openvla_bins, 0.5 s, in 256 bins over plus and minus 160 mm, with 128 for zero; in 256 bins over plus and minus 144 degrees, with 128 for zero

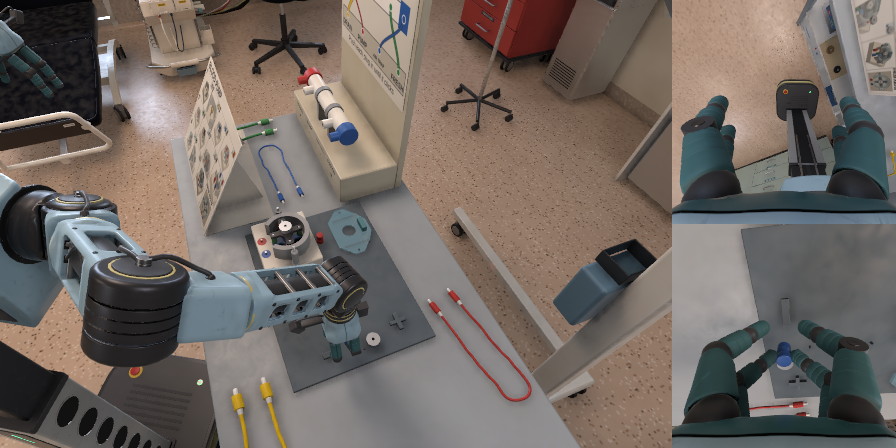R 6 233 801, 0 63 78, -30 -74 60, 28, tips 18 -22 131, 19 22 131, -19 14 130, -19 -15 129. L -692 -311 889, 0 63 78, 99 12 -10, 112, tips 19 66 131, 19 -66 131, -19 -66 131, -19 66 131. Base. Camera 848, 0 -63 -78

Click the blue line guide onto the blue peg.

121 35 112 128 126 124 66 128 128 128 128 128 128 128 128 128 128 128 128 128 128 128 128 128 128 255 128 128 128 128 128 128 128 128 128 128 128 128 128 128 128
